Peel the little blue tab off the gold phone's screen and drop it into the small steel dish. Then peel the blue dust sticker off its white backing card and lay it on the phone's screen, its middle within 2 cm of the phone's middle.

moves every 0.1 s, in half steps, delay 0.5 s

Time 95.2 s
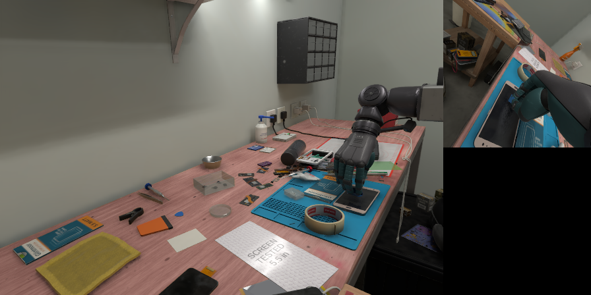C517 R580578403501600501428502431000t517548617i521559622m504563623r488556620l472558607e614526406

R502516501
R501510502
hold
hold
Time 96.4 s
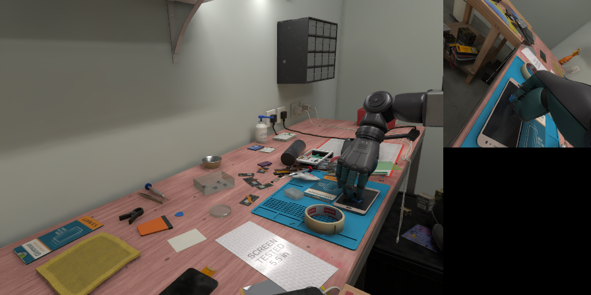C517 R581582403495600504430499429000t517549617i521560622m504565623r488556620l472558607e617530405

Rm501501500
Rt500498500
Rt500499499
Ri500501500
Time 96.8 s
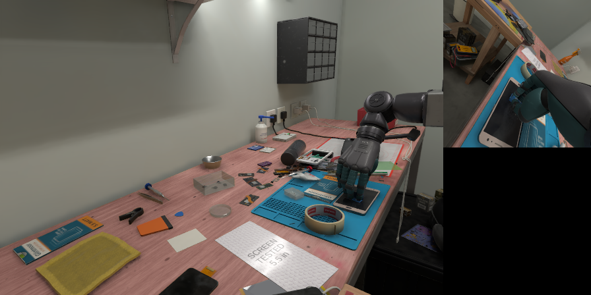C517 R582582404494600504430499429003t517547617i522562622m504568623r488558620l472560607e618530406

hold
Rt500501500
Rt498484505i499504501m500499500r500507500l500507500
R501506504t498477505i499509501m500502500r500510500l501508500
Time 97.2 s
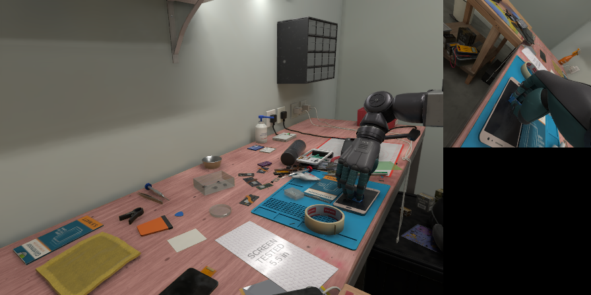C517 R582582404494600504430499429008t516543618i522563622m504569623r488561620l472563607e618530406

R504506507t499473503i499514501m500506500r500511500l501509500
R507506509t499475501i499517500m500509499r500510500l501507500
R507506510t500479501i499514500m500508499l500505500
R507506510t500484501i500507500m500503500l500504500
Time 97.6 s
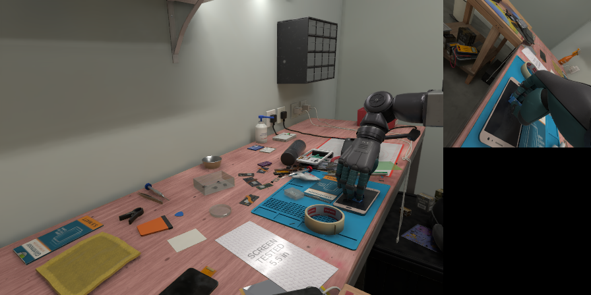C517 R582582404494600504430499429009t516542618i522563622m504569623r488561620l472563607e618530406

R507506510i501497501m500499501l499504500
Rt501493501i501494501
Rt501497500m500498500
Rt501500500i500496500
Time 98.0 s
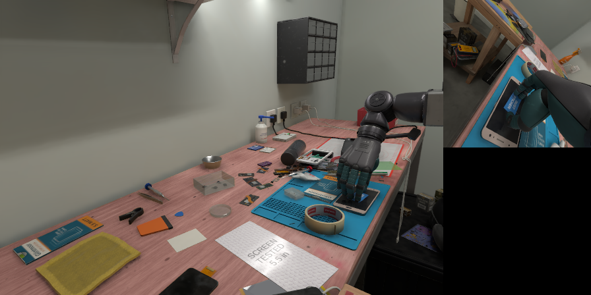C517 R583582405495600505430500429044t515518621i520578623m504576623r488575620l473574607e618529406

Rt501503499i500497499
Rt501506499i500496499m500499500
Rt502508499i500495499
Rt501507499i500495499
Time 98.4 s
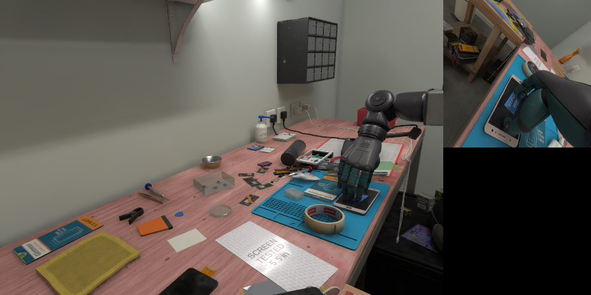C517 R584582406495600505430500429054t514510622i521579623m504578623r488577620l472578607e619529407

hold
Rt500503500i500497500
Rt499501501
Rt499500502
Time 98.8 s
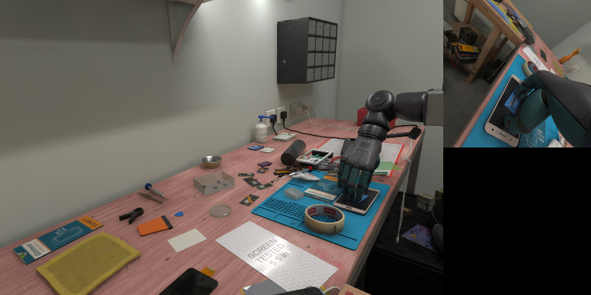C517 R584582406495600505430500429049t515513621i521578623m504576623r488577620l472579607e619529407

R501502502t499494502i500505501m500506500r500505500l500505499
R501492502t499488502i500511501m500511500r500509500l500508498
R499478502t499482501i500513500m500512500r500511500l500508498
R497462503t500487500i500512499m500511500r500511500l500508497
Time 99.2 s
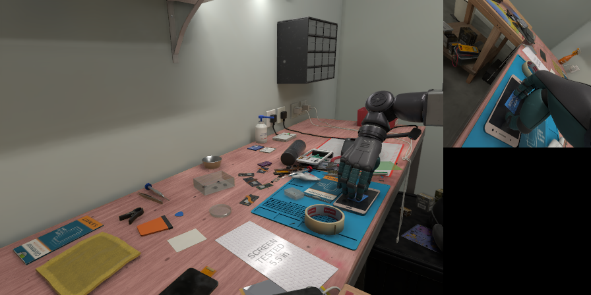C517 R584582406494600504430499429041t516519620i521574622m504576623r488577620l472579607e620530407

R495444505t500490499i500511498m500510500r500511499l500508497
R493422512501504504500t500492500i500510498m500510500r500509500l500508497
R487408522504508507500t500491500i500510498m500510500r500510500l500509496
R477412537507514517500t500491500i500509498m500509500r500510500l500508496
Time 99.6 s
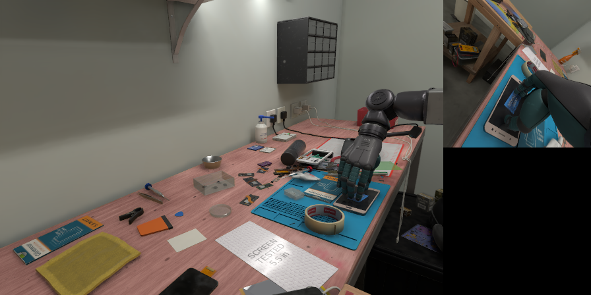C517 R584580406495600505430500429057t515511623i521582623m504584623r488583620l472584606e620529407

R468426550509518525500m500506500
R466442557509522526500
R466452557509524526500
R464454558512524528500
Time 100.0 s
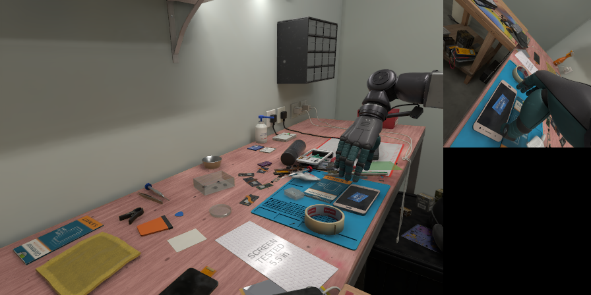C517 R583566408493600506428499430084t515498622i521596621m504597623r488597620l472595602e619519408

R467460555511520526500
R476472542510516520500
R485482527506512515500
R493492512
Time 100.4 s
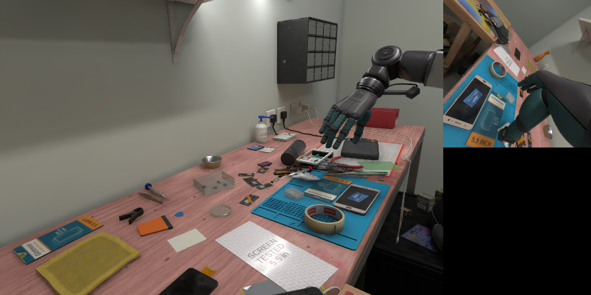C517 R576550419478596514420490441093t515490622i521603619m504605623r488605620l472601599e622508411

hold
hold
hold
Rt509505502i501504499m500502500
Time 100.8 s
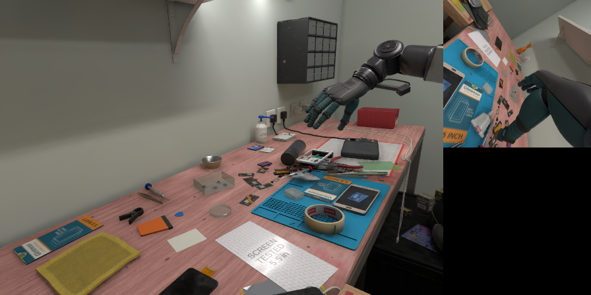C517 R569542429465590525415481451093t515490622i521603619m504605623r488605620l472601599e623505414

Rt539529500i502512495m500511497r499505498l499501499
Rt558558486i504525485m500527489r498513493l497504497
Rt546581465i504530478m500534482r497523486l493511492
Rt506584454i503520483m501526484r496528479l491516485
Rt482559465i502509490m501514489l492512488
Rt483527483i501502497m500508492r498509491
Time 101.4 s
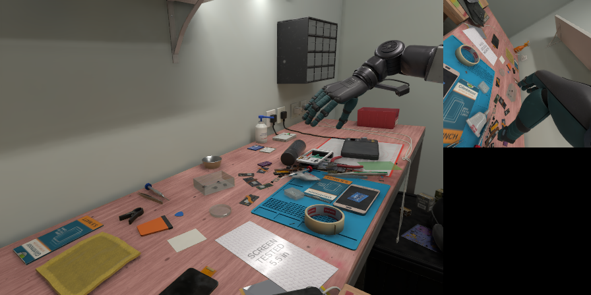C517 R569542430464589526415479452093t517491623i521604619m504605623r488605620l472601599e624505413

Rt488508498i501499502m500502498l498501499
Rt493497507i501491509m500473517r500489510l500497503
Rt490489514i502485513m500419518r503444522l502476516
Rt483482516i502483513m501398487r507402498l512435513
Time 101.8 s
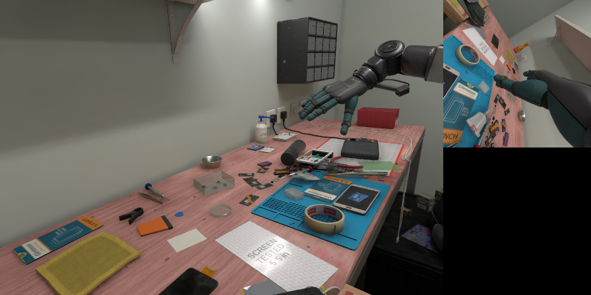C517 R569542430464589526415479452048t579574591i526635598m504640607r485629605l465612590e624505413

Rt477483512i501482511m501419459r508408464l518421486
R499500502t478491505r505447452l514440467
Rt486494500r502484473l511475471
Rm500497491r501497491l506494484
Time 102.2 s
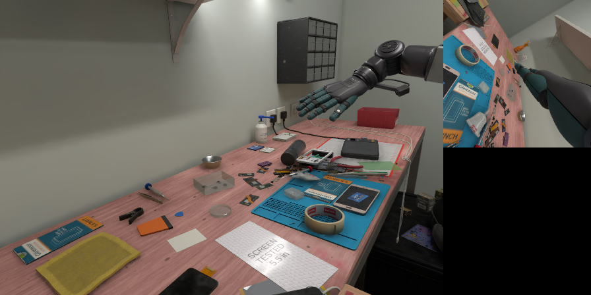C517 R569542430464589526415479452021t559601578i527634599m504639607r483636599l461617585e624505413

Rm500498492r500499497l502499493
R488506493t499492500r500499497
R470512483496502499500t499496500m500499497r500499497l501500498
R448520471494504500500r500499497l501500498
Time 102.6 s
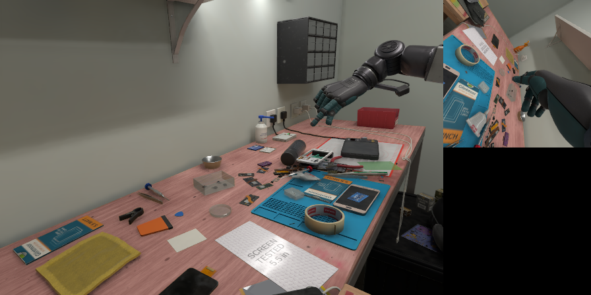C517 R569542430464589526415479452000t544585595i529613614m505533586r491530582l476535582e624505414

R429528462494504500500t500498500
R421530455492504500500r500500498
R421530455492506500500
R421532454492506500500
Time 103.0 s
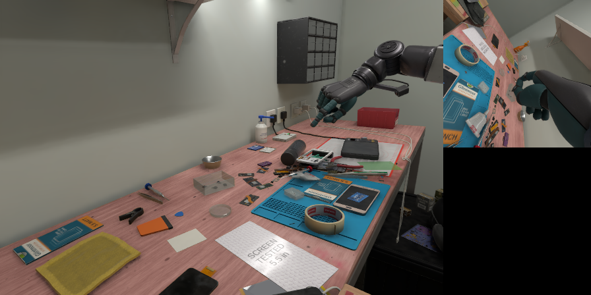C517 R568542429464589526415479452000t533580594i529611615m505529575r491526572l481529566e623505413

R421530454492504500500
R421530454489504499500
R421530454489506499500
R421532454491508498500
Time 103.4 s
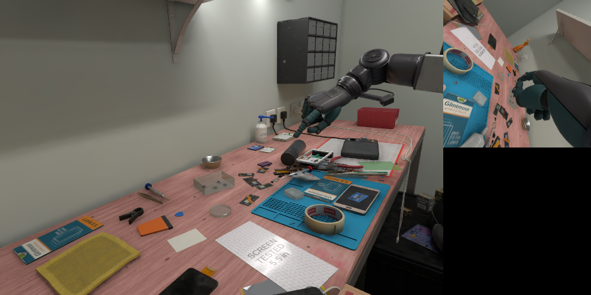C517 R556547422465591523413478455000t533578594i529611615m505529574r492525570l481529564e611509408

R422532451491508498500
R422532451491508496500
R424534451488510493500
R424534451487512491500
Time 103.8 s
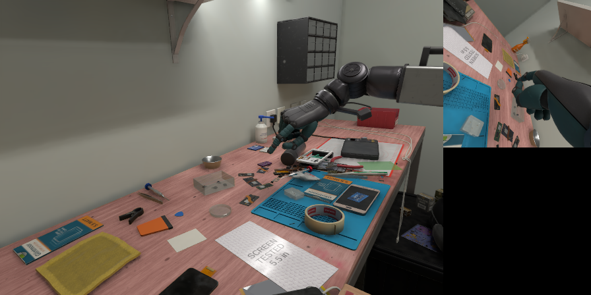C517 R536555410467593518411476461000t533578595i529611615m505529574r492526569l481529564e596515401

R426534450489512489500
R427538448487514485500
R431540446486518481500
R438548449488518478500
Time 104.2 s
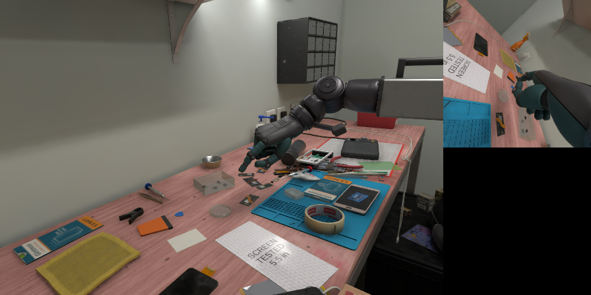C517 R519562399470595513408476469000t533578595i529611615m505529574r492526569l481529564e580520393

R446558457488516480500
R466556474493510490500
R487544491497504497500
R500526500
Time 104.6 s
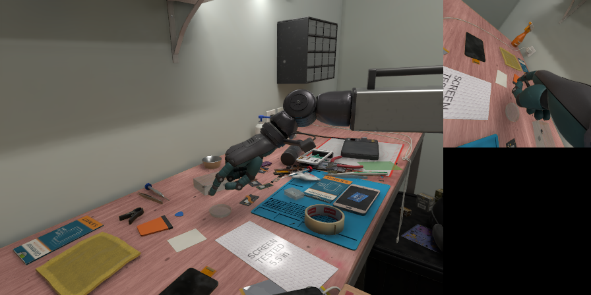C517 R503570387481598506404483480000t533578595i529611615m505529574r492526569l481529564e561525384

R502510501
hold
hold
hold
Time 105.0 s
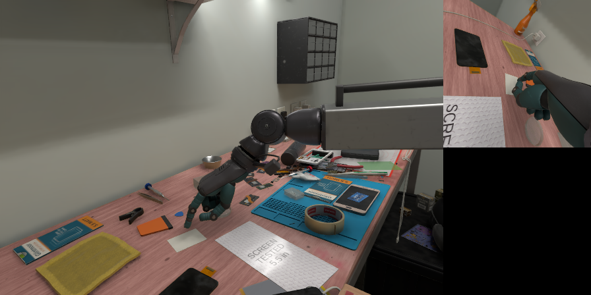C517 R492582378495600500400495492000t533578595i529611615m505529574r492526569l481529564e545531376

hold
hold
R501498504
hold
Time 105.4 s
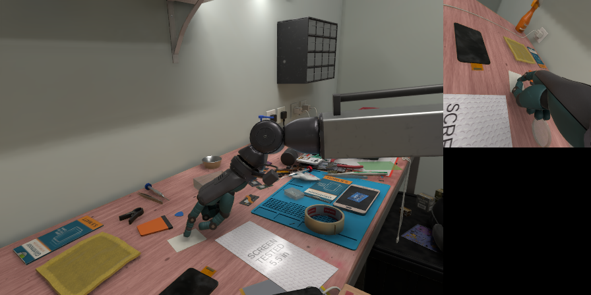C517 R492586377495600500400495492000t533578595i529611615m505529574r492526569l481529564e545534376

hold
R501504502
R501510502
R501510502
R501508502
R502504506500498500500
R506502513500496500500i500499501
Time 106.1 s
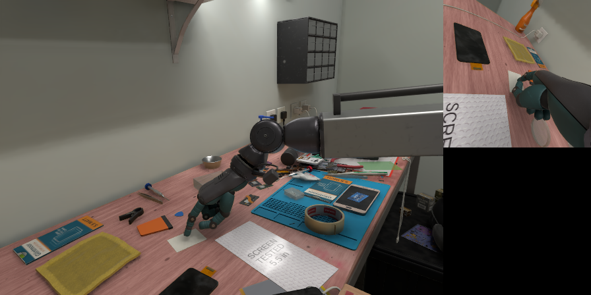C517 R492586378495600500400495492000t533578595i529611615m505529574r492526569l481529564e545534376

R510500522500494500500
R514500529500492500500
R517500531500492500500
R517500533500490500500
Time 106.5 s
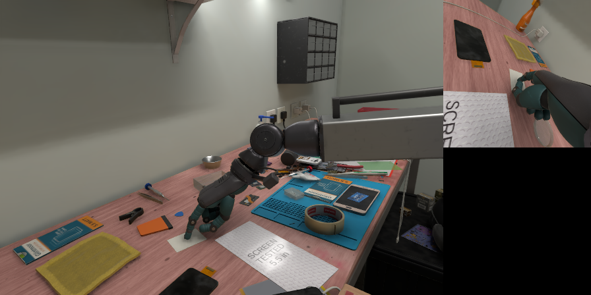C517 R492588378495600500400495492000t533578595i529611615m505529574r492526569l481529564e545536376

R515500533500490500500i500499500
R512500530499492498500
R509494518i500499500
R504482507i500498501
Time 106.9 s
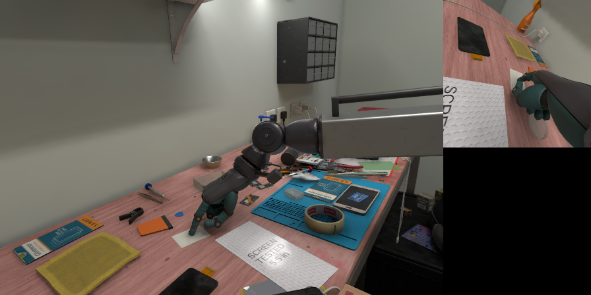C517 R494588383495600500401495487000t533578595i529611615m505529574r492526569l481529564e547536381

R501458502i500499500
R501442502
R501458502i500501500
hold
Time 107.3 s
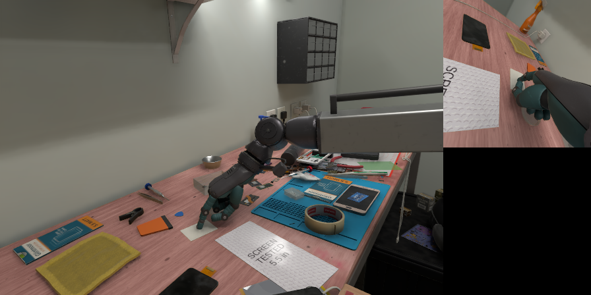C517 R497588389495600499402495481000t533578595i529611615m505529574r492526569l481529564e549536388

R501498502
hold
R500498500501500502500
R500486494500500508500
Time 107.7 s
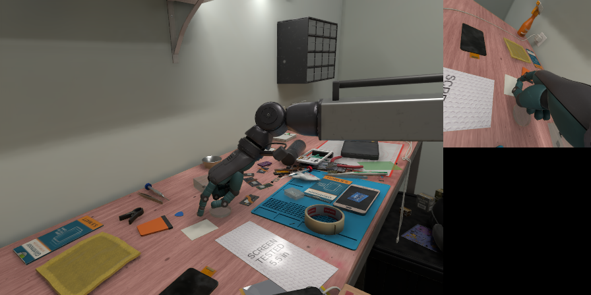C517 R498578389495600499402495481000t533578595i529609615m505529574r492526569l481529564e549529389

R500470484502502514500
R500452471504504522500
R500440463506504528500
R501436460506504529500
R499434461507504531500
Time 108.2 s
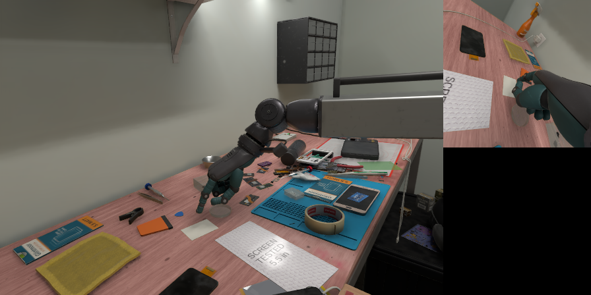C517 R497578389495600499402495481000t533578595i529610616m505529574r492526569l481529564e549528389

R499436459507504531500
R499438461507506531500
R500454471503504524500
R499470482502502516500
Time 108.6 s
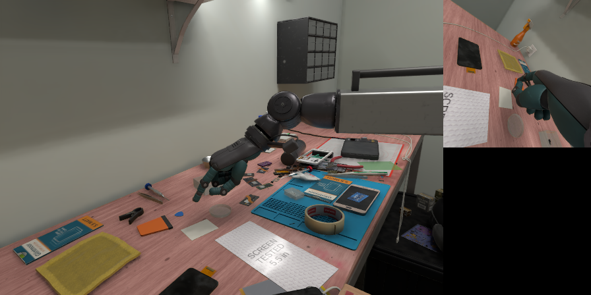C517 R497568383480598503404480482000t533578595i529610616m505529574r492526569l481529564e556523381

R498486492
hold
R501500502499500502500
hold
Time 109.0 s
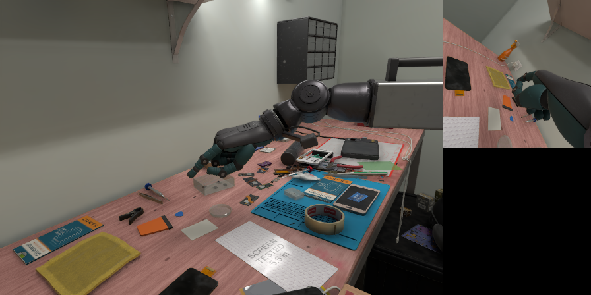C517 R496553374458590509410460484000t533578595i529610616m505529574r492526569l481529564e565519370

R501500502500500500500
hold
hold
hold
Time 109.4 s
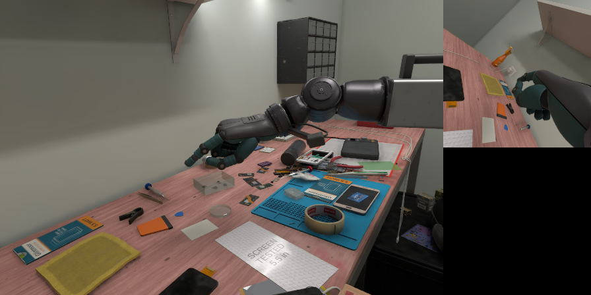C517 R495549371452587511413454485000t533578595i529610616m505529574r492526569l481529564e567518367

Rt500493507i499499500m500501505r500501500
Rt496470523i496497502m500508523r499502514l500500506
Rt491440529i494495503m499536544r497521541l498507524
Rt487429520i494494503m499566542r496559550l493539540
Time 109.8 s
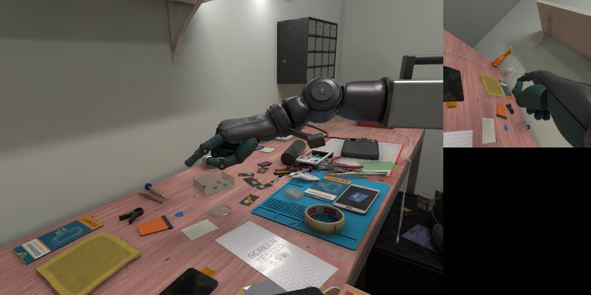C517 R495549371451587511413453485000t533578595i529610616m505529574r492526569l481529564e567518367

Rt487444506m499566523r497572533l492562530
Rt490466497r499550510l493559510
Rr500526497l498537494
Rr500511497l500514495
Rl500507497
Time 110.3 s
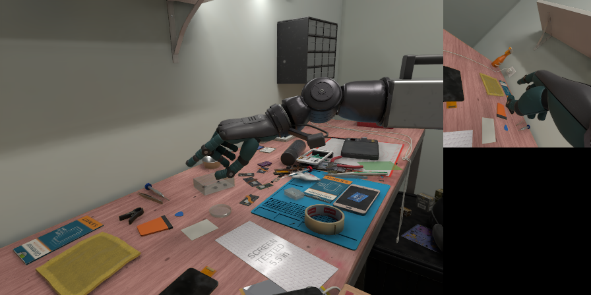C517 R495549371451587511413453485026t527537622i524606618m505549610r490536600l480532581e567518367

Rr500503499
hold
hold
hold
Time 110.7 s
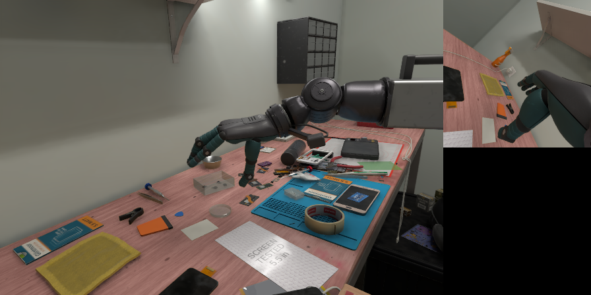C517 R495549371451587511413453485093t515491622i522603619m504604623r488601621l472598601e567518367

hold
hold
hold
hold
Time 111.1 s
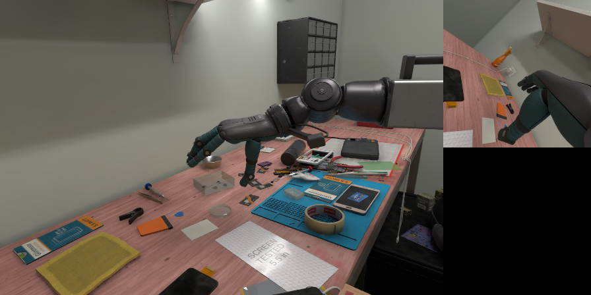C517 R495549371451587511413453485093t515490622i522603619m504605623r488605619l471602598e567518367

hold
hold
hold
hold
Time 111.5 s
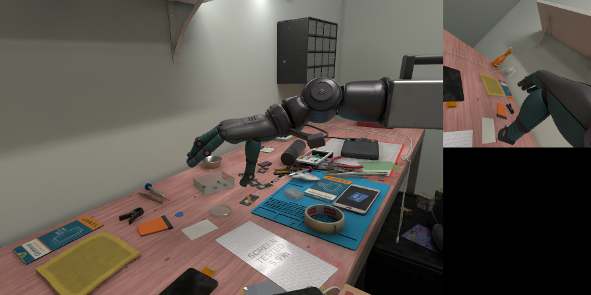C517 R495549371451587511413453485093t515490622i522603619m504605623r488605619l471602598e567518367

hold
hold
hold
hold
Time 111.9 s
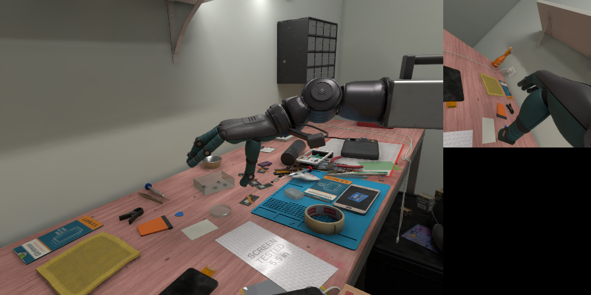C517 R495549371451587511413453485093t515490622i522603619m504605623r488605619l471602598e567518367

done
